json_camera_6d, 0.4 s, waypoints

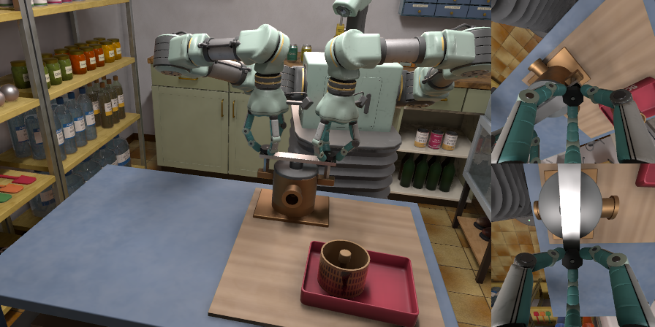R 53 -39 969, 2 90 44, -68 33 -66, 26, tips 0 -22 146, 18 9 145, -18 10 145. L 198 -23 947, -7 89 45, 93 22 -29, 27, tips 0 22 145, 19 -9 145, -19 -11 146. Base. Camera 1446, 3 -90 -44
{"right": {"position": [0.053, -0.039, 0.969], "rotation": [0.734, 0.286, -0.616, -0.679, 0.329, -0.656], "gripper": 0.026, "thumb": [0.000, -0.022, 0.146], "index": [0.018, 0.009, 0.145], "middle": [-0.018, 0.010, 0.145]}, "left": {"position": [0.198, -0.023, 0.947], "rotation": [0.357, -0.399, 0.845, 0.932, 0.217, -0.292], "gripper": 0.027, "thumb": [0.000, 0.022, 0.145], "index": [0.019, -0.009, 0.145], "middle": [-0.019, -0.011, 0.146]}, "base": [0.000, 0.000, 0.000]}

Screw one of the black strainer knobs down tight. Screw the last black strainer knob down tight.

{"right": {"position": [0.052, -0.041, 0.967], "rotation": [-0.218, 0.430, -0.876, -0.976, -0.077, 0.204], "gripper": 0.011, "thumb": [0.000, 0.007, 0.129], "index": [-0.015, -0.008, 0.120], "middle": [0.013, -0.009, 0.121]}, "left": {"position": [0.198, -0.024, 0.946], "rotation": [0.985, -0.010, 0.172, 0.158, 0.456, -0.876], "gripper": 0.012, "thumb": [0.000, -0.006, 0.129], "index": [-0.016, 0.007, 0.121], "middle": [0.015, 0.010, 0.119]}, "base": [0.000, 0.000, 0.000]}
